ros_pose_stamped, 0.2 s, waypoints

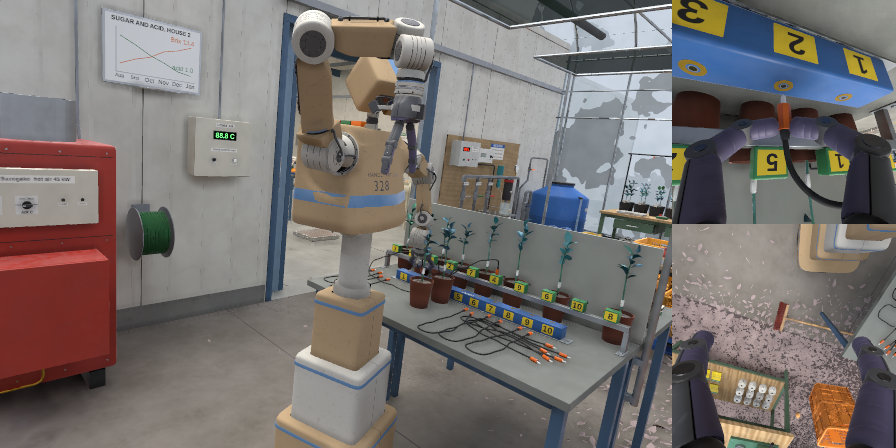R 275 -363 582, 0 0 -100, 0 100 0, 126, tips 0 -74 146, 0 74 147. L 17 659 84, -9 65 -75, -99 -12 1, 7, tips 0 12 130, 0 -11 131. Base. Camera 648 -1255 625, -49 85 -18, 85 52 9
right_pose: {position: {x: 0.2749, y: -0.3634, z: 0.5819}, orientation: {x: 0.000, y: -1.000, z: -0.001, w: 0.001}}
right_gripper: {position: 0.1261}
right_thumb: {thumb_x: 0.0000, thumb_y: -0.0744, thumb_z: 0.1461}
right_index: {index_x: 0.0000, index_y: 0.0736, index_z: 0.1467}
left_pose: {position: {x: 0.0170, y: 0.6589, z: 0.0845}, orientation: {x: -0.699, y: 0.623, z: 0.265, w: 0.229}}
left_gripper: {position: 0.0070}
left_thumb: {thumb_x: 0.0000, thumb_y: 0.0123, thumb_z: 0.1298}
left_index: {index_x: 0.0000, index_y: -0.0113, index_z: 0.1312}
base: {forward: 0.0000, left: 0.0000, turn_left: 0.000}

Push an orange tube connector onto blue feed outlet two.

right_pose: {position: {x: 0.2746, y: -0.3635, z: 0.5820}, orientation: {x: 0.000, y: -1.000, z: -0.001, w: 0.000}}
left_pose: {position: {x: 0.0164, y: 0.6575, z: 0.0791}, orientation: {x: -0.696, y: 0.626, z: 0.274, w: 0.220}}
left_gripper: {position: 0.0000}
left_thumb: {thumb_x: 0.0000, thumb_y: 0.0024, thumb_z: 0.1241}
left_index: {index_x: 0.0000, index_y: 0.0080, index_z: 0.1168}
base: {forward: 0.0001, left: 0.0000, turn_left: 0.000}
